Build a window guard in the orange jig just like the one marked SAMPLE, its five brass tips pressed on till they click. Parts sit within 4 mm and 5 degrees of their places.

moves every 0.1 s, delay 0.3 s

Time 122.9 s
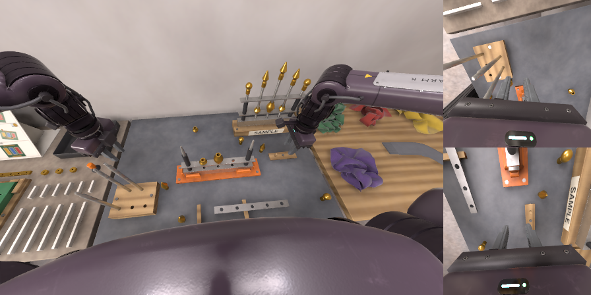C557 R569628330500600500491500600036e616532279 L409613315500600500520500598027e375525251

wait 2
B500499495
B500497483
B500495466
B501494450
B501492441
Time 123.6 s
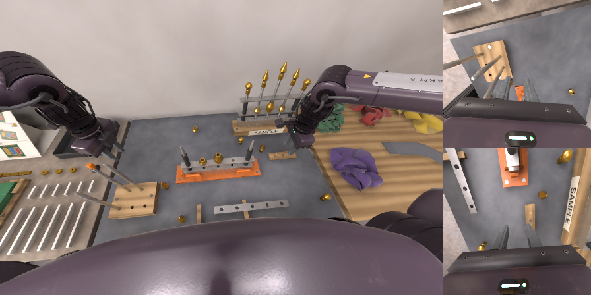C557 R568628330500600500491500600036e616532279 L409613315500600500520500598027e376525252

B501491437
B500492439
B500493446
R499498498 L498499497500499500500 B500495459
B501497476
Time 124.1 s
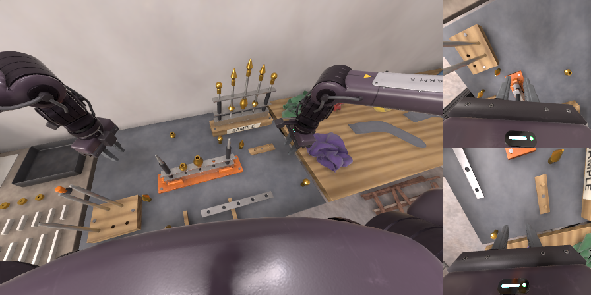C557 R569628330500600500491500600036e618532276 L409613315500600500520500598027e377525254

hold
hold
hold
hold
L502499498
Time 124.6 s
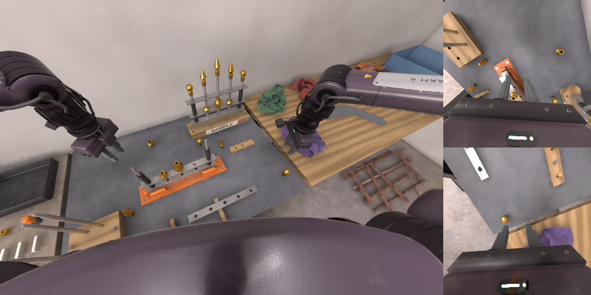C557 R568628330500600500491500600036e615532279 L409613315500600500519500598027e375525251

hold
hold
hold
hold
hold
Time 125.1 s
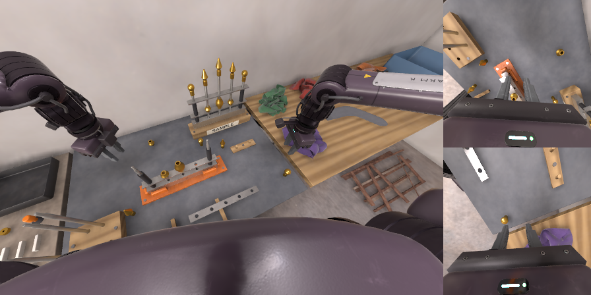C557 R568628330500600500491500600036e615532279 L409613315500600500519500598027e375525251

L499506506500497500529
L499513515500494500500
L498521525500491500500
L497528533500489500500e512510534
L497532537501487500500e513520537
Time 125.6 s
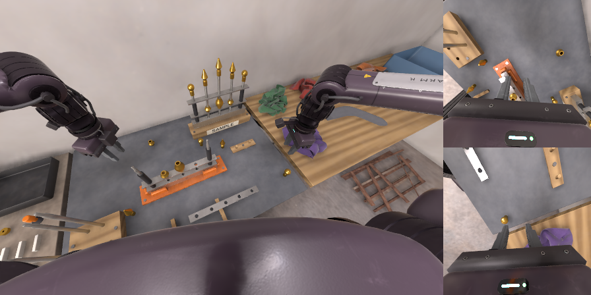C557 R568628330500600500491500600036e615532279 L409614316500600500517500599027e376525253

L496533539501486500500e515525538
L496533538501486500500
L496533538501486500500
L496532539501486500500e526528536
L497532539501486500500e530531535
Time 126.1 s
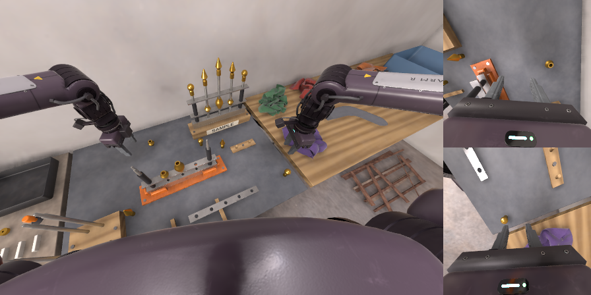C557 R568628330500600500491500600036e615532279 L408630334500600500495500600056e383532270

L497532537500487500500e535533535
L496528534501488501500e539531531
L497522526501491501500e537527524
L498514517501494500500
L499506507501497500500
